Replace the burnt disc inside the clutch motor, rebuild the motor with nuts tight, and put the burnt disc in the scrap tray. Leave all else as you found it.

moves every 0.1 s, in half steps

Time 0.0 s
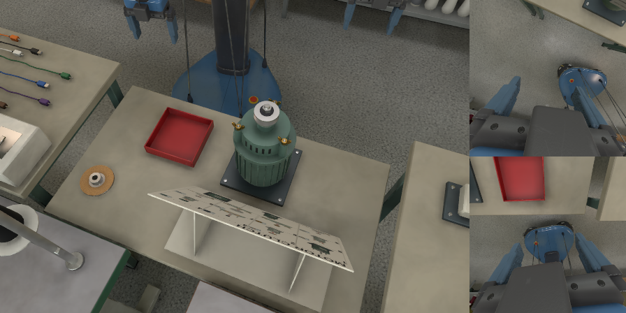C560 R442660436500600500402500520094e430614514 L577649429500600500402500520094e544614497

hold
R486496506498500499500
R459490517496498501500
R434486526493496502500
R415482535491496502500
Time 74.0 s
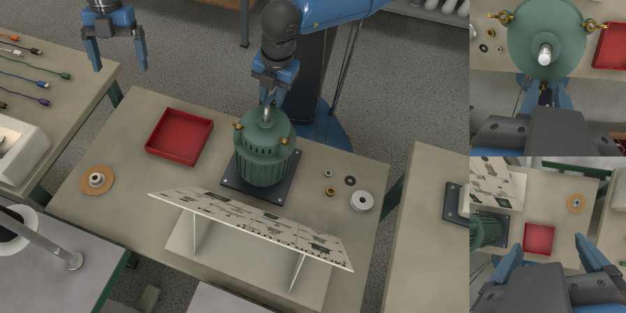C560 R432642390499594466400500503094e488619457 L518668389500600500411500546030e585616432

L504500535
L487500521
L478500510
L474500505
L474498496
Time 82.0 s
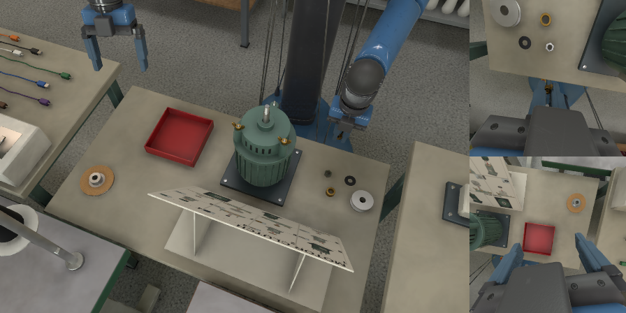C560 R432641390499594466400500504094e488619457 L565698379500600500407500537012e605620445

L498596499500500500500
L498588499
L500570500
L500552500
L500536500
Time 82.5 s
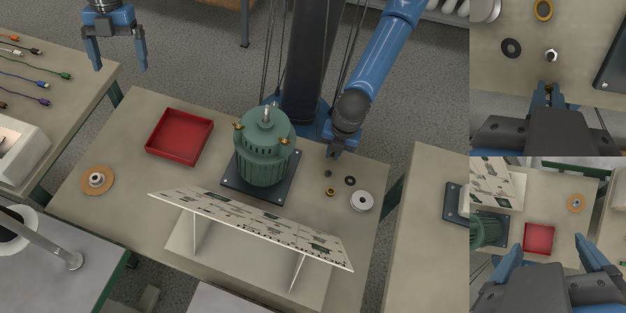C560 R432641390499594466400500504094e488619457 L565722379500600500407500537012e600619435

L499522502
L500508500
L500502500
hold
hold
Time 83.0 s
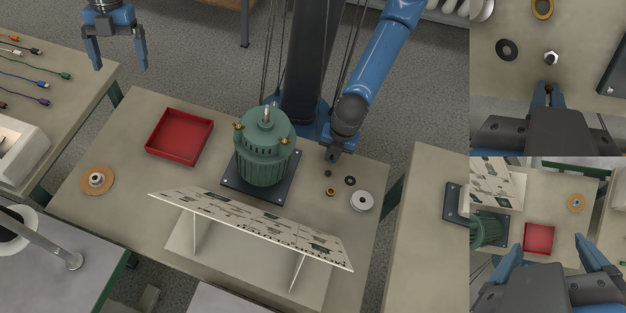C560 R432641390499594466400500503094e488619457 L565726379500600500407500537012e598619433

L500500500
hold
R500498500
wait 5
L500500500500500500518
hold
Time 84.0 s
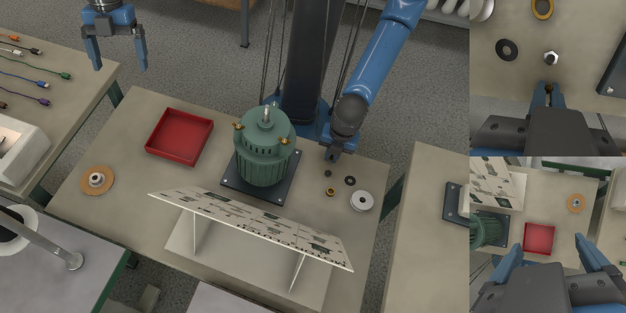C560 R432641390499594466400500504094e488619457 L565726379500600500407500537012e598619433

hold
hold
hold
hold
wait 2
L500478500
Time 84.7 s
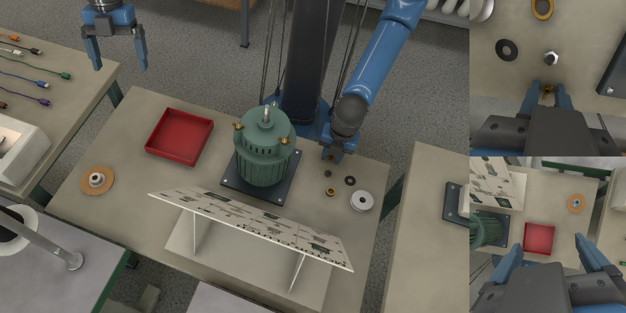C560 R432641390499594466400500504094e488619457 L564725379500600500407500537030e598619433

L500454500
L501434502
L501416502
L500404500
L498400499
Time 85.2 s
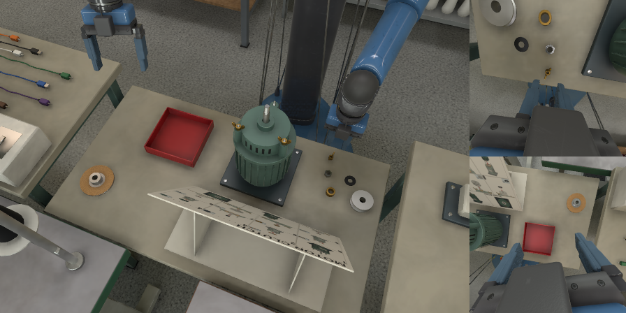C560 R432641390499594466400500503094e488619457 L564703379500600500407500537030e605620443

L494400498
L489400495
L478402489
L465406484500504500500
L454420478500524500500
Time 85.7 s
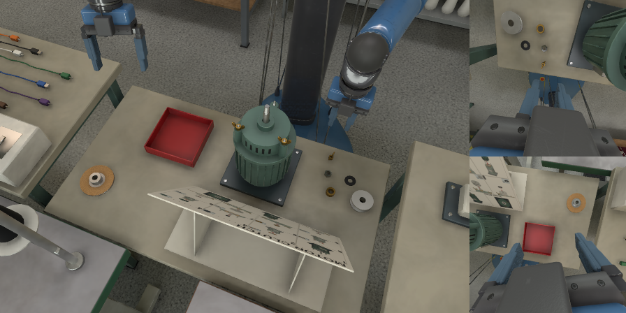C560 R432641390499594466400500503094e488619457 L559677376500600499408500540030e605620444

L445436473501548498500
L440450470502570499500
L436460469502584501500
L429470465500588500500
L421478462500588500500
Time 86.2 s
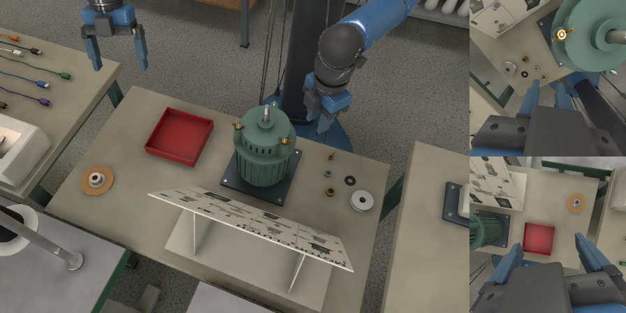C560 R432641390499594466400500504094e488619457 L543666368500600500451500587030e593618430

L418484461500584500500
L420490462500578500500
L436494469500562500500
L456496479499544502500
L478496489499522502500
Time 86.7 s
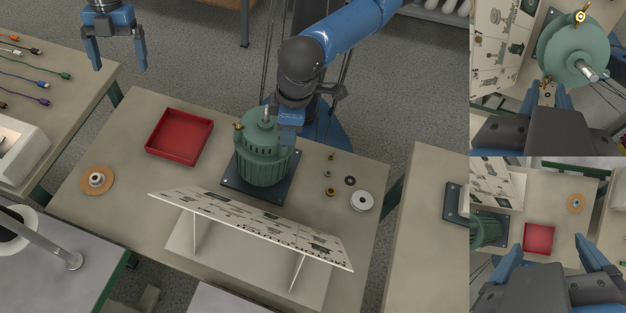C560 R431641390499594466400500504094e488619457 L524663358500600501515499599030e579611417

hold
hold
hold
L500518500
L498536501
